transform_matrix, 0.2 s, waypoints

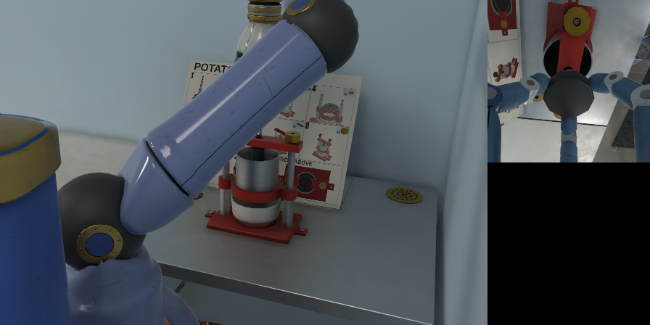R 503 -132 253, -1 0 -100, -84 54 1, 45, tips 0 -30 146, 26 16 146, -26 15 146. Base. Camera -443 -235 510, 92 13 -37, 15 -99 3
matrix: -0.541 -0.841 -0.010 0.503 -0.841 0.541 0.000 -0.132 0.006 0.008 -1.000 0.253; gripper: 0.045; thumb: 0.000 -0.030 0.146; index: 0.026 0.016 0.146; middle: -0.026 0.015 0.146
base: 0.000 0.000 0.000

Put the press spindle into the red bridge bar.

matrix: -0.541 -0.841 -0.005 0.504 -0.841 0.541 -0.008 -0.131 0.009 0.000 -1.000 0.248; gripper: 0.030; thumb: 0.000 -0.018 0.142; index: 0.010 0.006 0.139; middle: -0.011 0.007 0.140
